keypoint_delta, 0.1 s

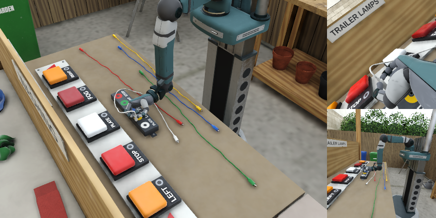R -122 928 975, -6 17 -98, -100 3 6, 1, tips 18 35 106, 19 57 108, 6 45 62. Base. Camera 1005, 0 67 74, 100 0 0

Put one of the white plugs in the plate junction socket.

R517495494504514505512513503t500509496i502490493m500500500 B500500500
